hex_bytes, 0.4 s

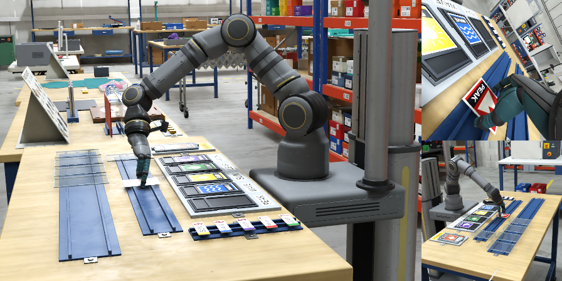R -182 413 1534, -12 99 -4, 22 -1 -98, 41, tips 13 2 105, 12 75 106, 5 37 60. Base. Camera 423, 0 20 98, 100 2 0

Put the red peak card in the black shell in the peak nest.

8DB94F6D18028717F9882800800800800800800800800800800800800
